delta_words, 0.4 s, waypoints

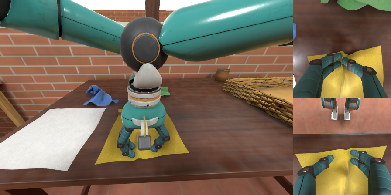R -9 239 161, -3 100 0, -100 -3 -9, 41, tips 0 -30 146, 12 29 146, -12 29 147. L -30 243 362, -5 100 1, 100 5 1, 0, tips 0 7 143, 12 -8 145, -12 -9 145. Base. Head 0 29. Camera 259, 0 48 88, 100 0 0

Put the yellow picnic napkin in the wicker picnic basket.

R down 6 tipaway 0 open 1t500500500i500500500m500500500 L down 4 near 1 tipaway 0t500493497i500506498m500507497 B500500500
